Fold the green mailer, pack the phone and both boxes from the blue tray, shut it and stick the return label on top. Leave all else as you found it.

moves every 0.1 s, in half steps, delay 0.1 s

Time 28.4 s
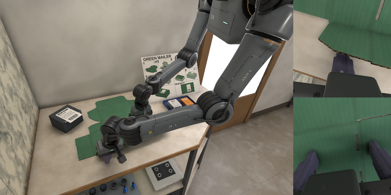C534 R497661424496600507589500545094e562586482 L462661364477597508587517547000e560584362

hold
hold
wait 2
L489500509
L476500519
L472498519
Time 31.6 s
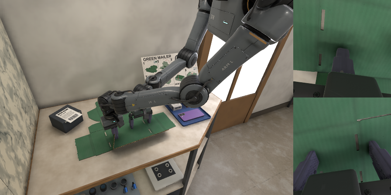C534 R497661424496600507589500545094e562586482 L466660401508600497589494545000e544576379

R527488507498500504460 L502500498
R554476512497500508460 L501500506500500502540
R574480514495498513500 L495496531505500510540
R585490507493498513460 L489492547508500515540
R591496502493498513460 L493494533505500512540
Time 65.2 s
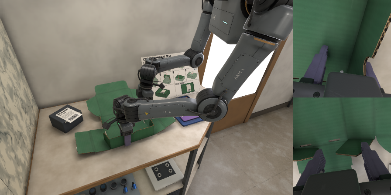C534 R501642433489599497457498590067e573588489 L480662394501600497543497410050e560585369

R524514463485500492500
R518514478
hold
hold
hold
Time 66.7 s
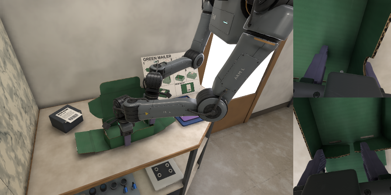C534 R508646418492599490458505590065e573588486 L480662394501600497543497410050e560585369

L502464498496490498500
L500430500498480498470
L496412500500474500500
L492412499500470502500
L474430497501466506500
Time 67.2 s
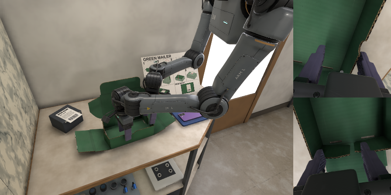C534 R508646418492599490458506590065e573588486 L479646394501600497556497417048e564587377

L455452497503466510500
L441470494505468512500
L437480495505470513500
L435486495504470516500
L433488495504468516500
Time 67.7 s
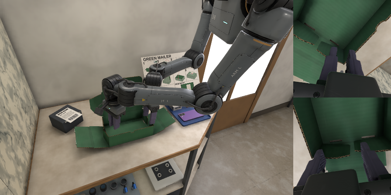C534 R508646418492599489458506590065e573588486 L465635393491600500579507439020e555584376

L433488493506468515500
L433488493506470517500
L433488493506470517500
L433488491506468515500
L434490489506468515500
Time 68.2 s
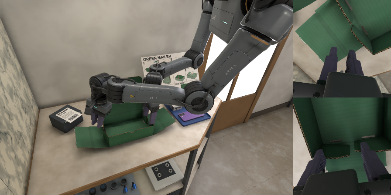C534 R508646418492599489458506590065e573588486 L446632391476597500591522466020e545579371

L436494485506470517500
L438500481506470517500e472482497
L441504476506470515500
L445510478506470515500
L451518477506468515500
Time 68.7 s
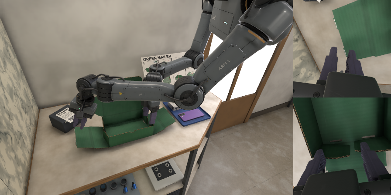C534 R508646418492599489458507590065e573588486 L428631385463593496593537495020e536573371

L462532482506468515500
L472544487506470515500
L485556492504470516500
L491560495504470516500
L494560499506472515500
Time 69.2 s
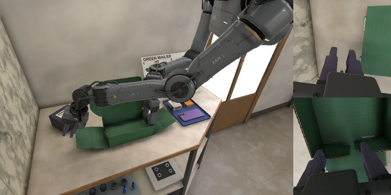C534 R508646418492599489458507590065e573588486 L419642381452587488583550524020e530568375

L494556499505474513500
L500540500503482510500
L502516502
hold
hold
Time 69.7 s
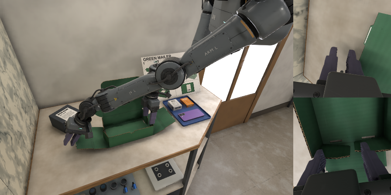C534 R508646418492599489458507590066e573588486 L417652380447583482573556539020e524561380

hold
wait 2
L504504504
hold
hold
L504502504502500498500
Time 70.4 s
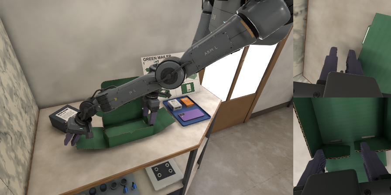C534 R508646418492599489458507590066e573588486 L417652380447583482574556538020e524561381

L510500515506504485500
L515496529511508475500
L517482528510506477500
L522472518508502481500
L529466511508500481500
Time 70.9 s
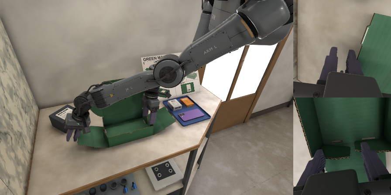C534 R508646417492599489458507590067e573588486 L421648385461592490583539539019e525561379

L534460512508502481500
L540456516508502483500
L546456519508500483500
L553460523508500481500
L557466526508502481500
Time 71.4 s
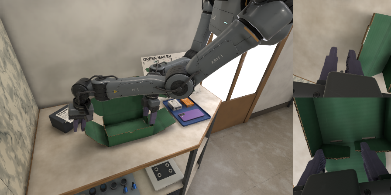C534 R508646418493599489458507590066e573588486 L432636390477597498589522540020e533570378

L561474528508502479500
L563482527510502479500
L557490526510500481500
L549498523506500483512
L534500516503500490500
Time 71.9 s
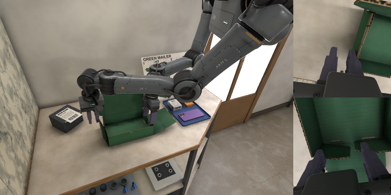C534 R508646418493599489458507590066e573588486 L447631396495600505592503540020e540575382

L523502510501500494527
L517504506502500498500
L515508506502500500522
L517514508
L519520510
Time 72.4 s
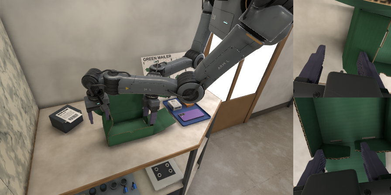C534 R508646418493599489458507590066e573588486 L452632398497600506592500540059e544577383

L523524510
L525528511
L523534512
L521536510
R507516505 L517538508
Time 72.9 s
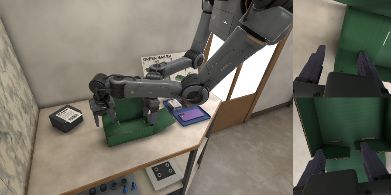C534 R508646418493599489458507590066e573588486 L457640401497600506592500540059e549580383

L511540505
L508536503
L506530501
L504530502498500502500
L504530502497500506497
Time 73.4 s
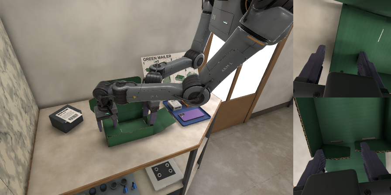C534 R508646418493599489458507590066e573588486 L458648401496600506592501540060e549580383

L502530500495500511500
L498530498495498513487
L494526497495498513500
L494522497495500513478
L491514495495500511500
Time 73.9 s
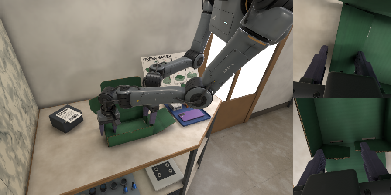C534 R508646418492599489458507590066e573588486 L457655401486599502591512540039e552582381

L491508495497500506493
L491502495
L491500495500498502492
L489496495498498504500
L487496493498498504490
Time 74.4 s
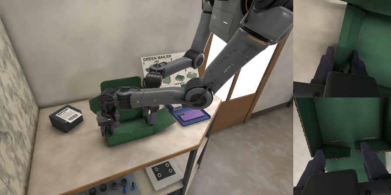C534 R508646418492599489458507590066e573588486 L456656400485599501591513540030e551581380

L485496494
L487496495
hold
hold
L490496497497500506495
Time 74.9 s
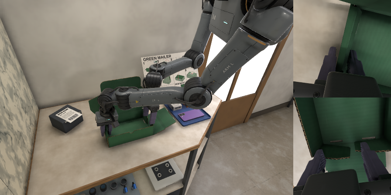C534 R508646418492599489458507590066e573588486 L455655400485599501591513540023e550581380

hold
L494498503498500502495
L497496510502502496500
L500498514505504491495
L501498512505504489500
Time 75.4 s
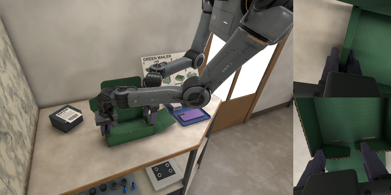C534 R508646418492599489458507590066e573588486 L455655401489599503592509538015e548580382

L501498506503500492495
hold
L498498504502500500496
L498498504500500500504
hold
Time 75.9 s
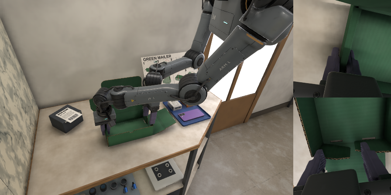C534 R508646418493599489458507590066e573588486 L455655401493600504593505537014e545578382

L498498504500498502500
hold
hold
L498500504
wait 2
L498504504
L498510504
L498514504
L500518504
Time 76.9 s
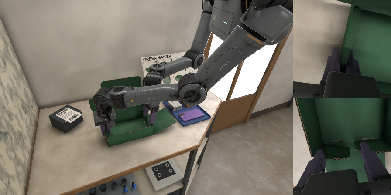C534 R508646418492599489458507590066e573588486 L455655401493600504593505537014e545578382

L500524504500498502500
L500528504498498504500
L500530504
L502530504500498502519
hold
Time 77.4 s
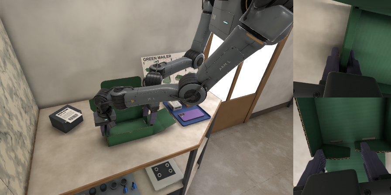C534 R508646418493599489458507590066e573588486 L455657401492600504593506536015e545578382

hold
L502526502
hold
hold
L500496502
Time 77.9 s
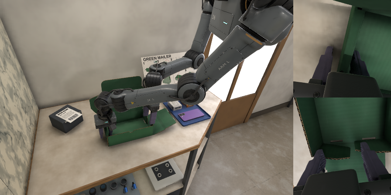C534 R508646418493599489458507590066e573588486 L454660401491600504593507537034e544578382

L502490502
L504478500
L504462500500500498500
L502448500502500496500
L498440500503500494500
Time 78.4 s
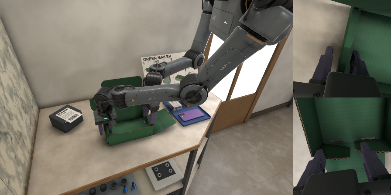C534 R508646418493599489458507590065e573588486 L455651401492600504593506537034e547579382

L496442498503500492500
L485462496501500494500
L477484492501500494500
L485504494
L496514498
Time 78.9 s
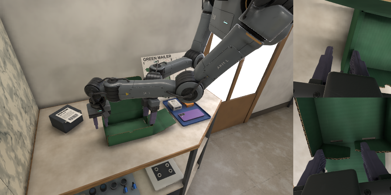C534 R508646418493599489458507590065e573588486 L450643400497600506593500538034e541575383

L504520500
L502520500
L504520500
L504522500
hold
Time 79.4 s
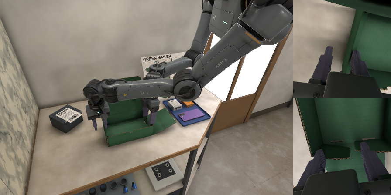C534 R508646418493599489458507590065e573588486 L450645400499600506593499538035e540574383

hold
hold
hold
R514482499 L502508504500502504500
R522448496502504500460 L507496507500506504465
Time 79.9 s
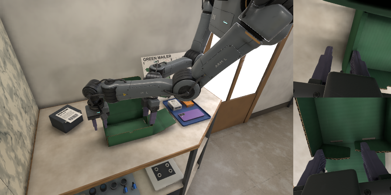C534 R509645417493599490458507590066e575588485 L450645400499600506593498537034e539574383

R525432505500516500460 L527488507503518506500
R528442521500528500460 L548486501505528508500
R533462531500534500500 L562492495505530506500
R532476535500536498500 L560498496504532504500
R530484533500536498464 L544512499504532504500
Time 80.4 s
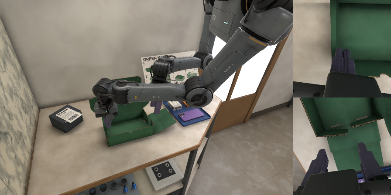C534 R517631423491599491482507598042e588590484 L463642400497599510599502514000e554583383

R531490529500534500500 L530528499504532504500
R535498528500534500500e530502535 L516546498504532504500
R539502528500536500500e530500537 L506558501504532504500e498500496
R541506524498536500500e525500546 L500562500502532504500e489496493
R541510522498534498500e521498550 L500558502502528504500
